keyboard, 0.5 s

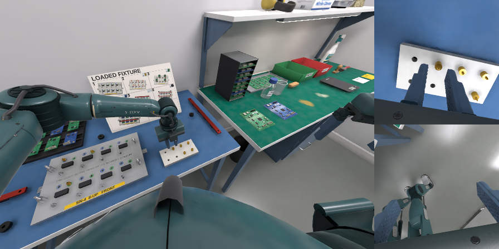R 420 262 200, 1 100 0, 96 -1 -29, 110. L -70 475 336, 0 100 -1, 90 1 43, 26. Base. Camera 531, 0 72 70, 100 0 0

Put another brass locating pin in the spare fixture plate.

L> d3 f5
